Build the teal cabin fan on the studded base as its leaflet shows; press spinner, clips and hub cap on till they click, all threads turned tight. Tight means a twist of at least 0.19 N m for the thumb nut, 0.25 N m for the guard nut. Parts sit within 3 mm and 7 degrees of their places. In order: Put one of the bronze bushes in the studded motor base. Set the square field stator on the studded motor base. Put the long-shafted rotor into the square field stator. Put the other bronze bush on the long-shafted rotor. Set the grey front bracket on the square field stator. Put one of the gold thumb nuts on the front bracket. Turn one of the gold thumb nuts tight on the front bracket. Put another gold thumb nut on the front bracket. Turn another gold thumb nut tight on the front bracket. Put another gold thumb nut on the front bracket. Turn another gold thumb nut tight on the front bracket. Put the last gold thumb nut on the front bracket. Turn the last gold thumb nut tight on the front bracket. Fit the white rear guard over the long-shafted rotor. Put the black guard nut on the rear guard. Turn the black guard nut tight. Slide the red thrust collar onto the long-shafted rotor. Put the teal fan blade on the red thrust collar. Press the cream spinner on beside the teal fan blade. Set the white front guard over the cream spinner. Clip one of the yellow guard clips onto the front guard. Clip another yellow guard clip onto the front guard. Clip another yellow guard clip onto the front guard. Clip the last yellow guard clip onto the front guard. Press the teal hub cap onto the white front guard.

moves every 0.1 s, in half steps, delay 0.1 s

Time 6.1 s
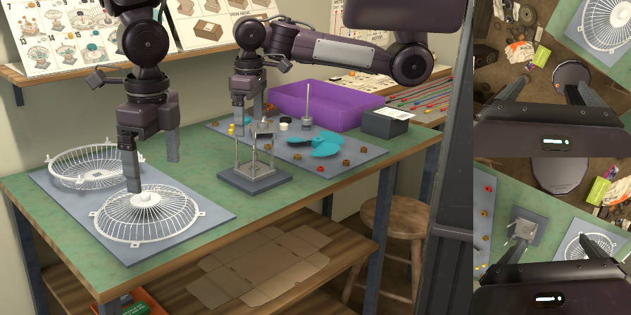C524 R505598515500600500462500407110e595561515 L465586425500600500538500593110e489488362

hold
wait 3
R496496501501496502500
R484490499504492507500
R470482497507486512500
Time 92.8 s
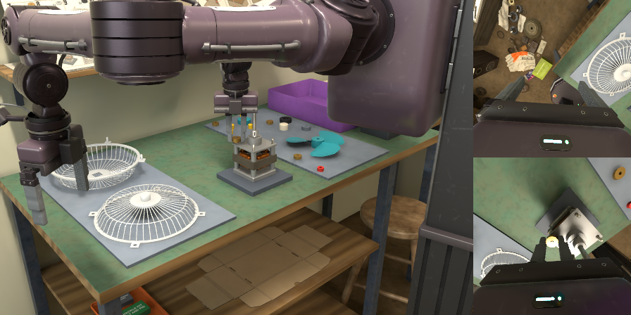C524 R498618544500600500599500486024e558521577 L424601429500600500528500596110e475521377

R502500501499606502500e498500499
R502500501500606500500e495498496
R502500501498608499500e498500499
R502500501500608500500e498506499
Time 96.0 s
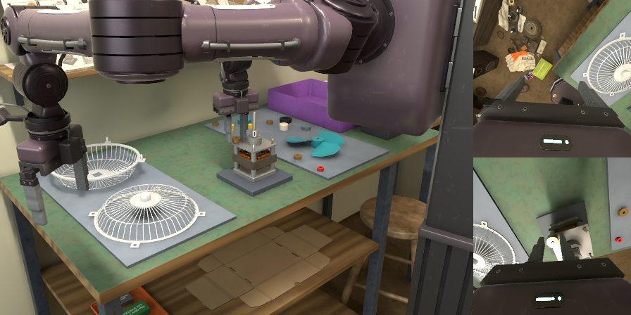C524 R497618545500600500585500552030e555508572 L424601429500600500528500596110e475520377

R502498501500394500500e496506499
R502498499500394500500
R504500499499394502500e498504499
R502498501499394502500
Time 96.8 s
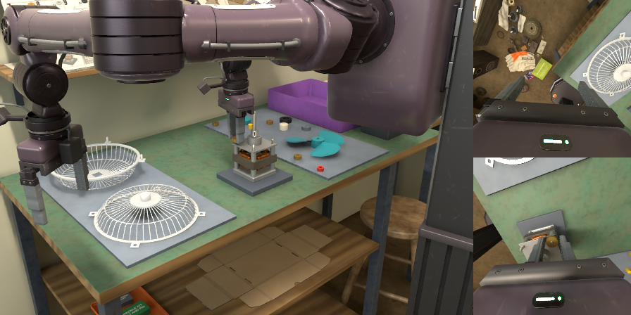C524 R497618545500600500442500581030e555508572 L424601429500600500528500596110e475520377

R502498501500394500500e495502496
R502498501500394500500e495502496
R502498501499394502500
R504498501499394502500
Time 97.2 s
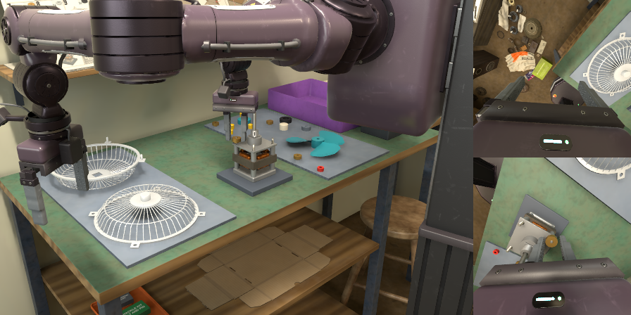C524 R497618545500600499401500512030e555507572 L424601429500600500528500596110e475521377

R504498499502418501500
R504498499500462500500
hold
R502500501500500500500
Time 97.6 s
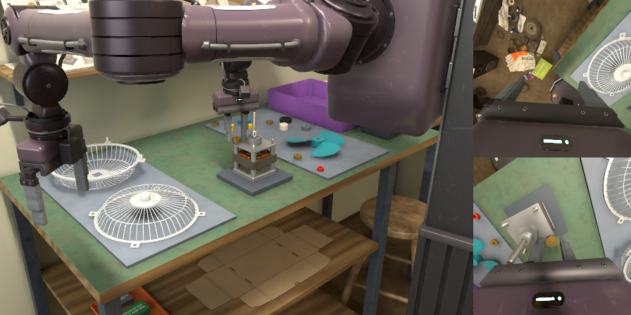C524 R497618545500600500406500465030e554504569 L424601429500600500528500596110e475521377

R504500501500500500469
hold
hold
hold
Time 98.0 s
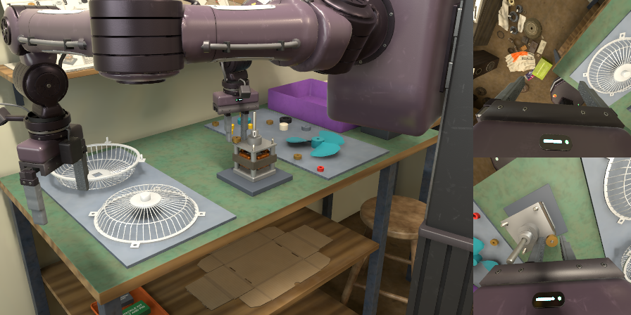C524 R497618545500600499406500465030e554504569 L424601429500600500528500596110e475521377

hold
hold
R502498501500526500500
R502500501500570500500
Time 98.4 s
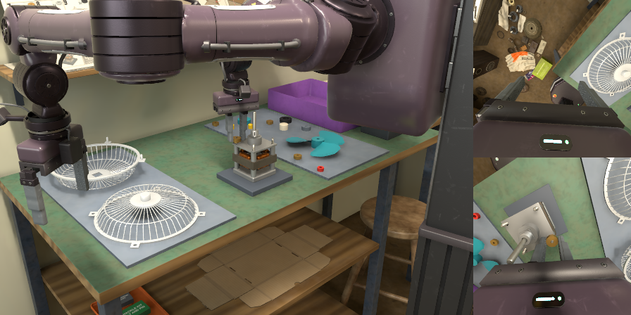C524 R497618545500600500405500468023e554504569 L424601429500600500528500596110e475521377

R502500501500598500500
R502500501500606500500
R502500501500608500500
R500500500500608500500
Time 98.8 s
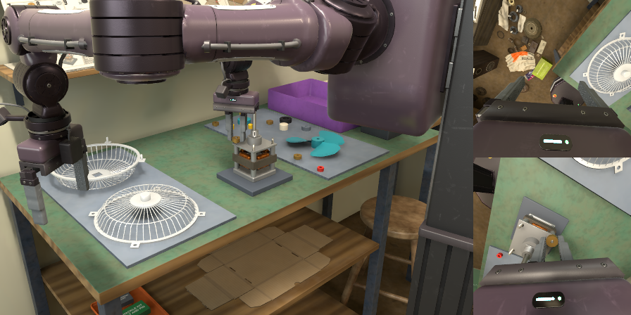C524 R498618545500600500408500540023e555509573 L424601429500600500528500596110e475521377

R500500500500608500500
R500500500500608500500
R500500500500608500500
R500500500499606502500e504526507
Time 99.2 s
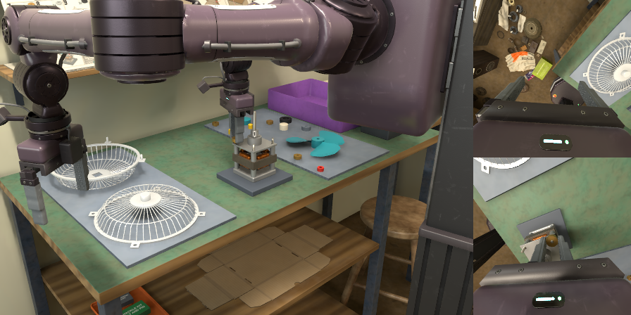C524 R498618545500600500468500595023e557516576 L424601429500600500528500596110e475521377

R500500500499606502500
R500500500499608502500
R500500500500608500500e498504499
R500500500500608500500
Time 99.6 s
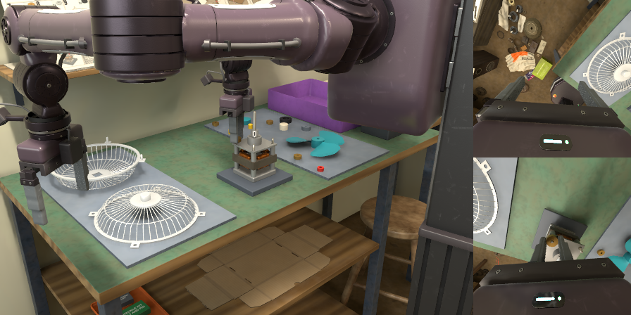C524 R498618545500600500549500587023e558522577 L424601429500600500528500596110e475520377

R499500502500608500500e498502499
R501500502500608500500e495496496
R501500502500606500500e495498496
R501500502500606500500e495500496
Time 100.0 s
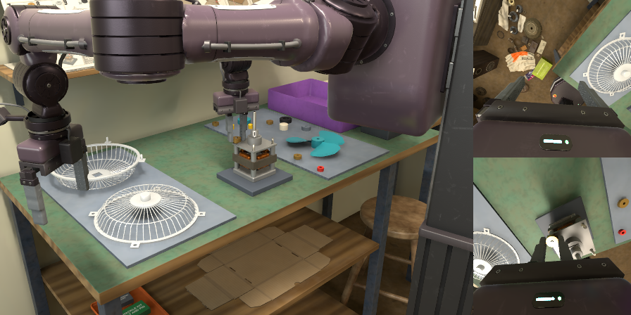C524 R498618544500600500597500523023e558521577 L424601429500600500528500596110e475521377

R501500502502608501500e495502496
R501500502500608500500e495502496
R501500502500608500500e495506496
R502500501500608500500e495500496
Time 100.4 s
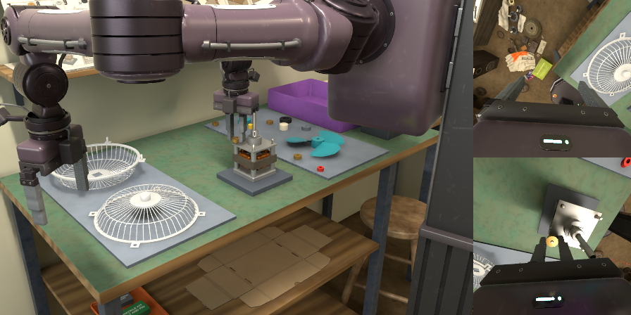C524 R497618545500600500582500443023e558521577 L424601429500600500528500596110e475520377

R502500501500608500500e495500496
R502500501500608500500e495496496
R502500501500608500500e495500496
R502500501500606500500
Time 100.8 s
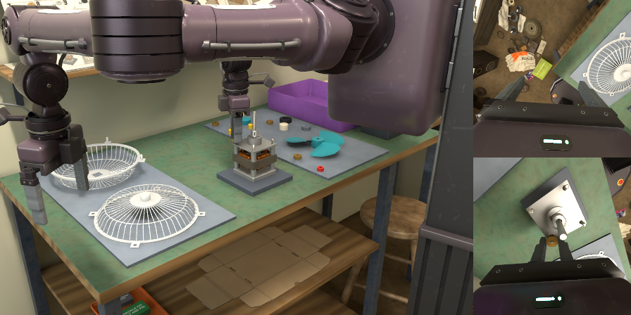C524 R497618545500600500513500401023e558521577 L424601429500600500528500596110e475521377

R502500501500608500500
R502500501500608500500e499520502
R502500501500582500500
R502500501500538500500
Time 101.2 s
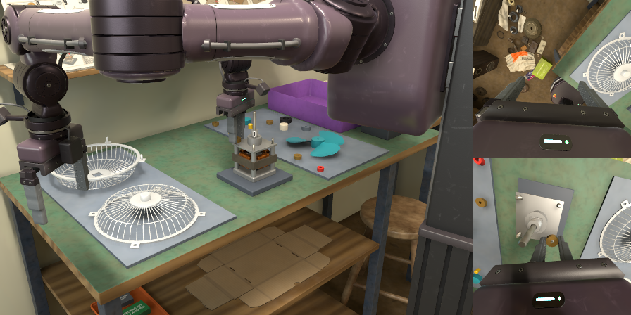C524 R497618545500600500438500422023e559525578 L424601429500600500528500596110e475520377

hold
hold
R502500501500500500510
R502500501500500500508
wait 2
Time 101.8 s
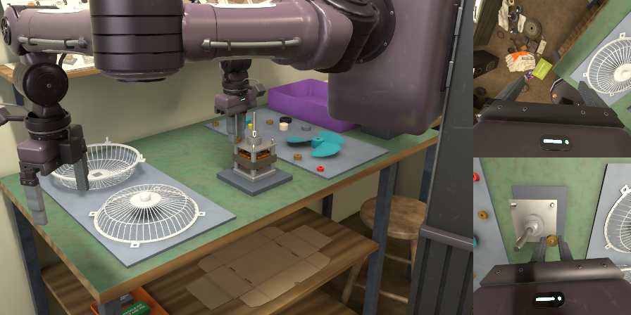C524 R497618545500600500431500428023e559526578 L424601429500600500528500596110e475520377

R504500499500492500500
R504498499500454500500
R504498501500414500500
R502498501500396500500e492476493
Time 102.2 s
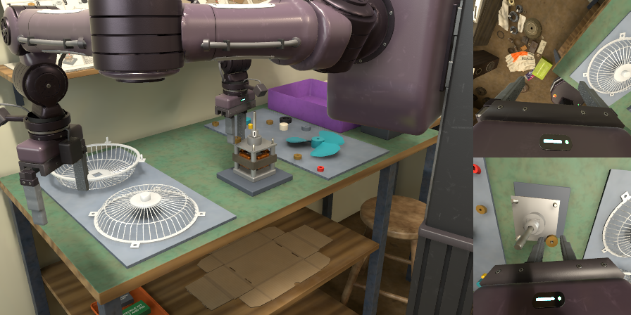C524 R497618545500600500443500418031e559525578 L424601429500600500528500596110e475520377

R502498499499392502500
R502498499499392502500
R504498501500392500500e492472491
R504500501500392500500
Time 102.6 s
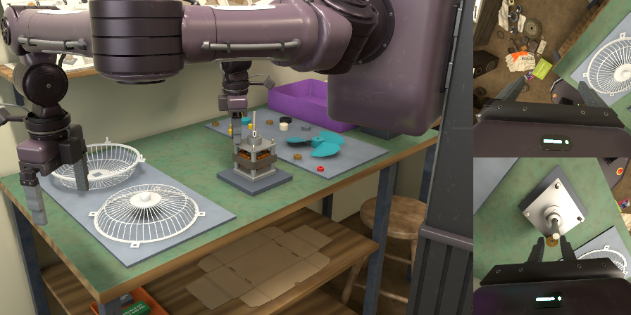C524 R497618544500600500521500402031e558521577 L424601429500600500528500596110e475521377

R502498501500394500500
R502498501500394500500e487474486
R504500501502392501500
R504498501499392502500
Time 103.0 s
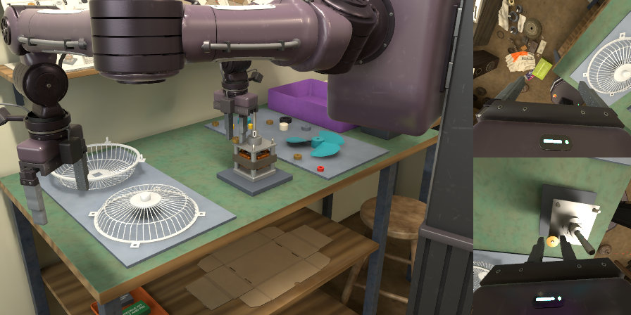C524 R497618545500600500586500449031e556514575 L424601429500600500528500596110e475521377

R504498499499392502500e490474485
R502498501500392500500
R502498501500394500500e492492491
R502500501499394502500
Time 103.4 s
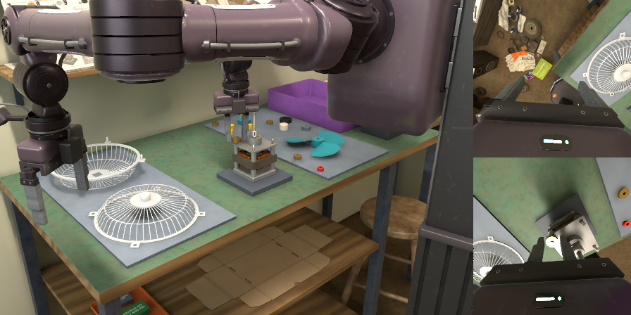C524 R497618545500600500595500530031e555508572 L424601429500600500528500596110e475521377

R504500501499392502500e498502499
R504498501499392502500e499508502
R504498501500394500500e495504496
R502498499502392501500e495500496
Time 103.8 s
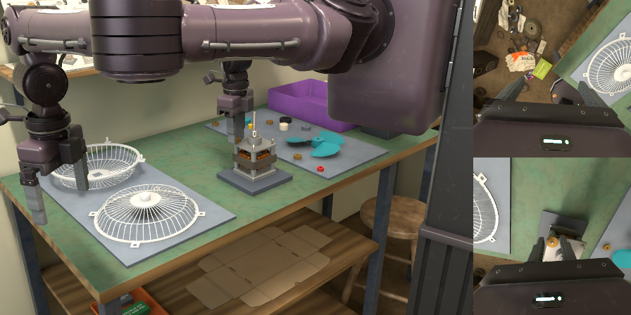C524 R497618545500600500542500591031e555508572 L424601429500600500528500596110e475520377

R502498499501392502500
R504500501500394500500e498504499
R504500501500394500500e499508502
R502500501500392500500e496504499
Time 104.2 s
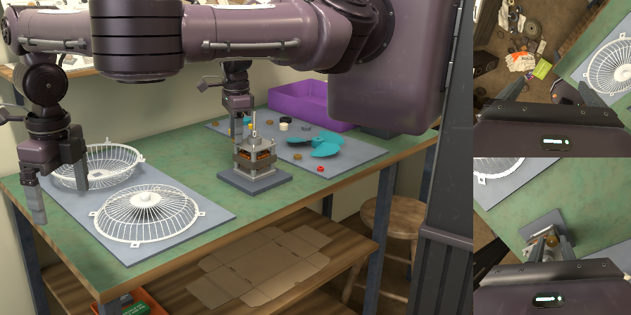C524 R497618545500600500461500592031e555507572 L424601429500600500528500596110e475521377

R502498501500392500500e496504499
R504498499500392500500e495502496
R504498501500392500500e498504499
R502498501500392500500
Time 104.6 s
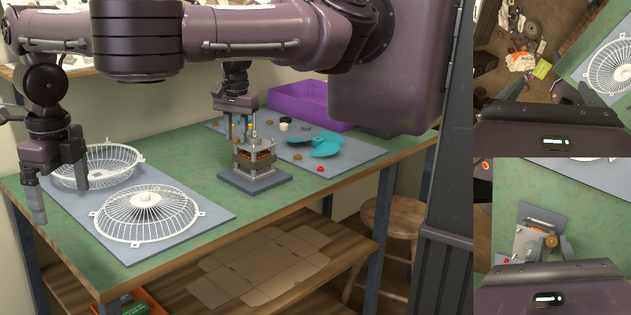C524 R497618545500600500406500533031e555508572 L424601429500600500528500596110e475521377

R502500501500402500500
R502498501499440502500
R504498499500480500500
R504500501500496500500
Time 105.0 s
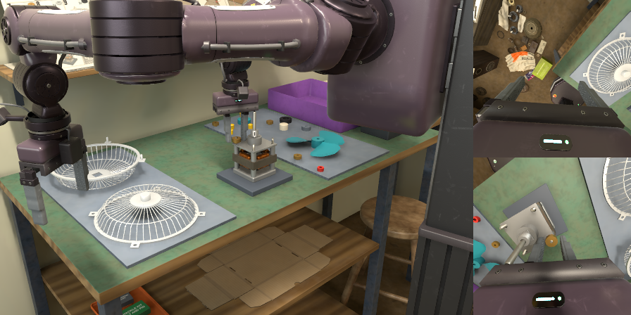C524 R497618545500600500406500467031e554505570 L424601429500600500528500596110e475521377

R502500501500500500469
hold
hold
hold
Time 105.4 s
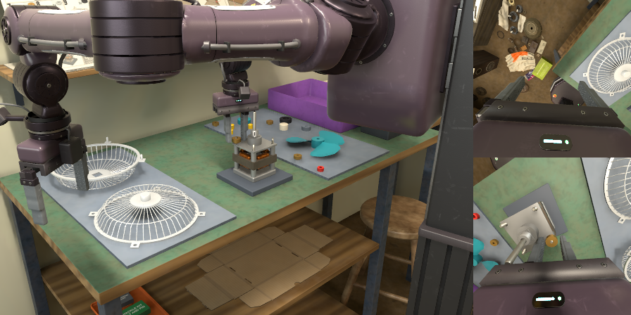C524 R497618545500600500406500466029e554505570 L424601429500600500528500596110e475521377

hold
hold
R502498499499508502500
R502498499499546502500
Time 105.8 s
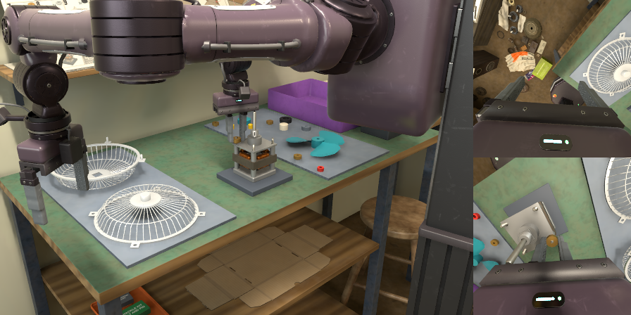C524 R497618545500600500406500467022e554505570 L424601429500600500528500596110e475521377

R502498499499586502500
R502498499499604502500
R502498499498608501500
R501498498499610502500
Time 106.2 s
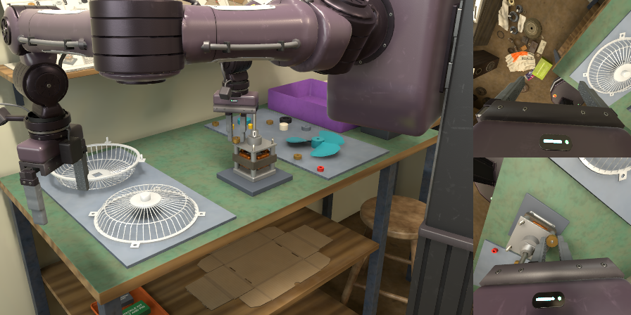C524 R498618545500600500405500530022e555510573 L424601429500600500528500596110e475521377

R500498500500608500500
R500498500500608500500
R500498500499608502500
R500498500499608502500e503520505
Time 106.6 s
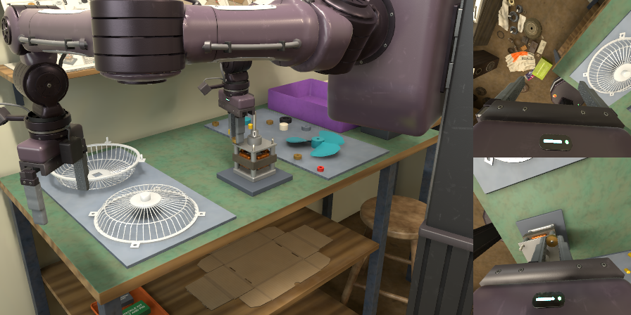C524 R498618545500600500459500591022e557516576 L424601429500600500528500596110e475521377

R500498500499608502500
R500498500499608502500
R500498500499608502500e501512502
R499498502499608502500e498504499
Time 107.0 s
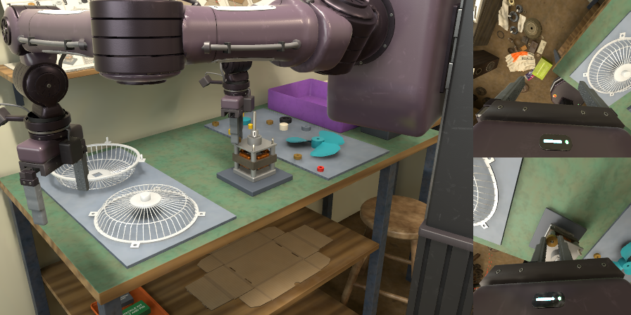C524 R498618545500600500540500592022e558521577 L424601429500600500528500596110e475521377

R499498502500608500500e495500496
R499498502500608500500e495502496
R499498502500606500500e498504499
R501498502500606500500e498498499
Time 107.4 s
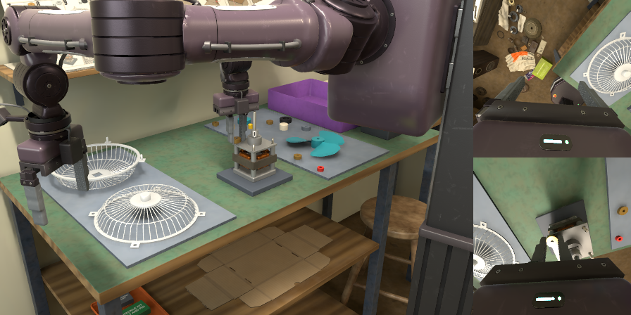C524 R498618544500600500595500532022e558522577 L424601429500600500528500596110e475521377

R501498502500608500500e498498499
R501498502500608500500e495498496
R501498502500608500500e498504499
R501500502500608500500e495500496
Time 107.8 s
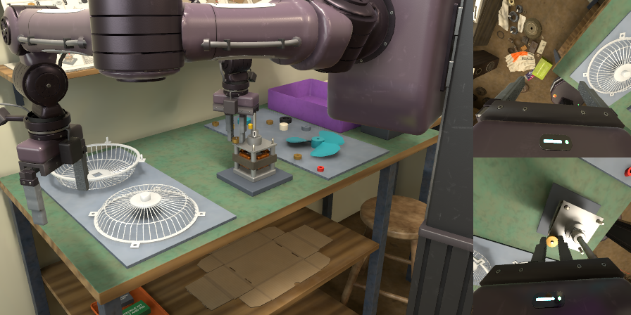C524 R497618544500600500588500452022e558522577 L424601429500600500528500596110e475520377

R501500502500608500500e495500496
R501500502500608500500e495496496
R502500501500608500500
R502500501500608500500e498502499
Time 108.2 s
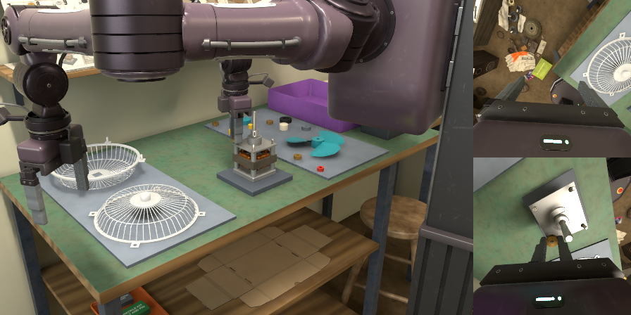C524 R497619545500600500523500403022e558521577 L424601429500600500528500596110e475520377

R502500501500608500500e495498496
R502500501500608500500
R502500501500600500500e503518505
R502500501500562500500
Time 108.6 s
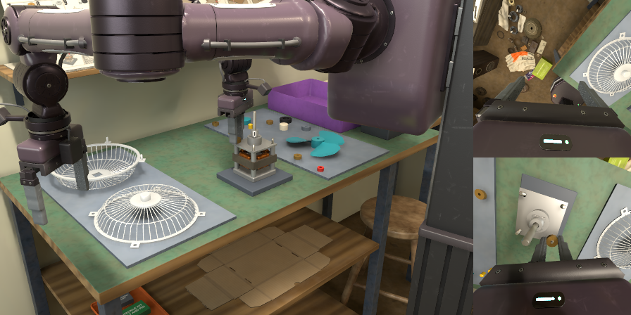C524 R497619545500600500444500417022e558523578 L424601429500600500528500596110e475520377

hold
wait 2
R502500501500500500510
R502500501500500500509
hold
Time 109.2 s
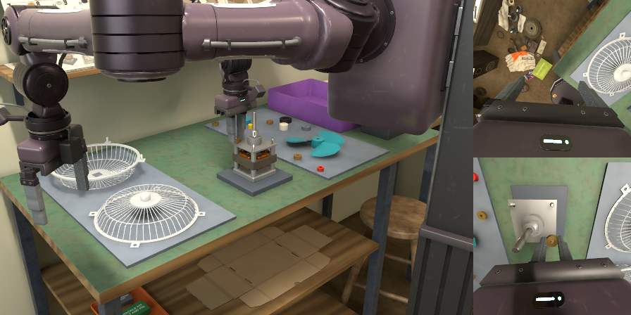C524 R497619545500600500430500429022e559524578 L424601429500600500528500596110e475520377

hold
hold
hold
R504498499500474500500
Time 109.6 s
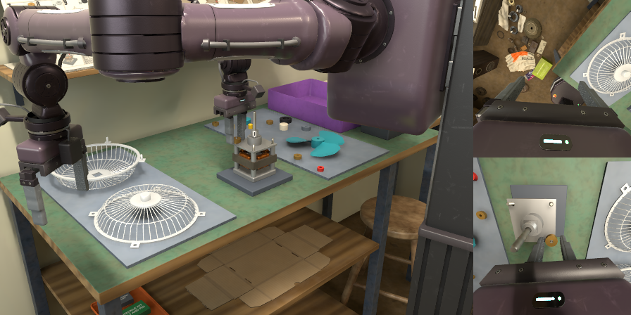C524 R497619545500600500430500428031e558524578 L424601429500600500528500596110e475520377

R504498499500432500500
R504498501500404500500e493476494
R502498501500394500500
R502498499500394500500
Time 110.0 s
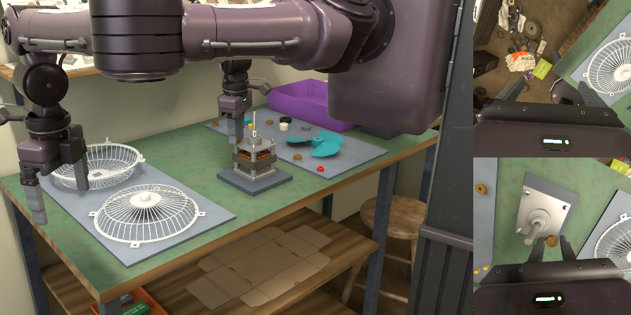C524 R497619545500600500468500405031e558522577 L424601429500600500528500596110e475520377

R504498501500394500500e492476491
R504498501500394500500
R502498501499394502500e489474486
R502500501499394502500
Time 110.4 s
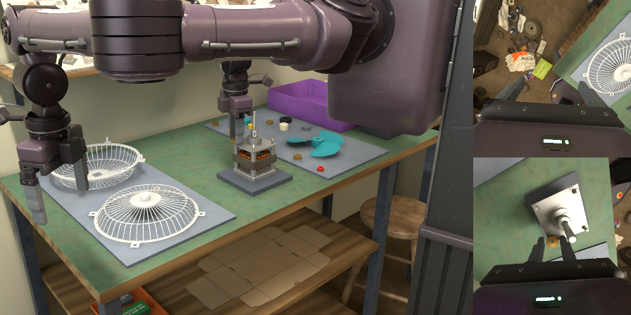C524 R497618545500600500548500412031e557516575 L424601429500600500528500596110e475520377

R504498501500396500500
R504498499500394500500e488474484
R502500501500394500500
R502498501501396502500e493486490
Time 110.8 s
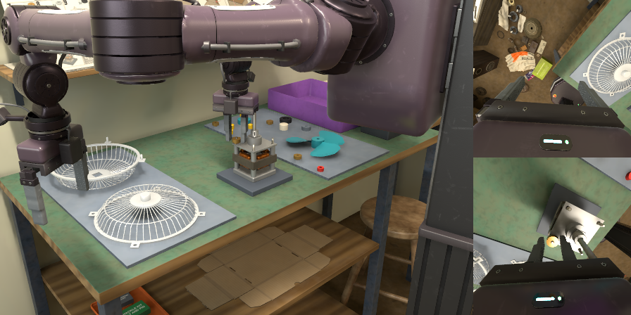C524 R497619545500600500597500475031e555510573 L424601429500600500528500596110e475521377

R502498501499396502500e495494494
R504498501500394500500e496504499
R504500501500394500500e496506499
R504500501499394502500e498502499
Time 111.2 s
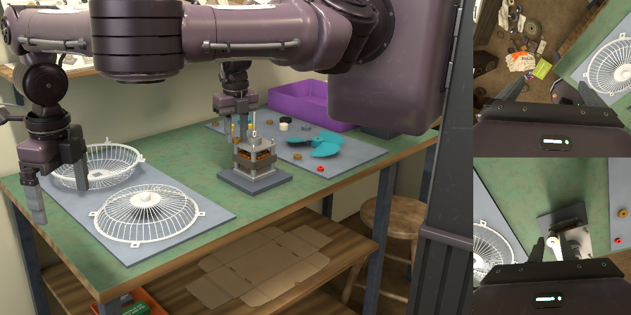C524 R497618545500600500584500554031e555508572 L424601429500600500528500596110e475520377

R502498501499394502500e499506502
R502498501500394500500
R504500499500394500500e495502496
R502498499501394502500
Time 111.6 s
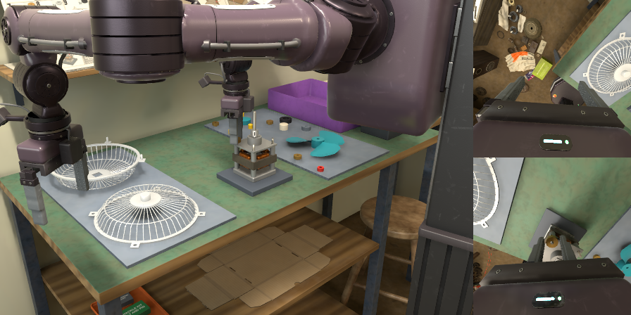C524 R497619545500600500518500598031e554508571 L424601429500600500528500596110e475521377

R504500501499394502500e498504499
R504498501500418500500
R504498501500462500500
hold
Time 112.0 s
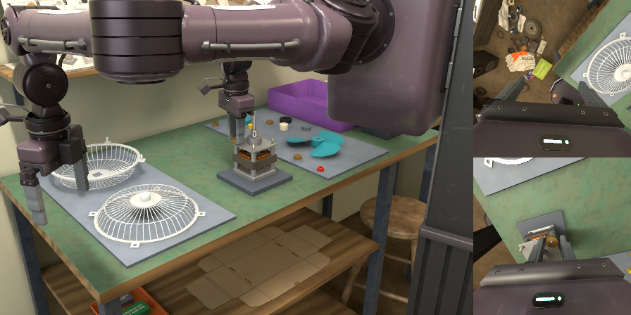C524 R497619545500600500447500585031e555507571 L424601429500600500528500596110e475521377

hold
R502500501500502500469
hold
hold
hold
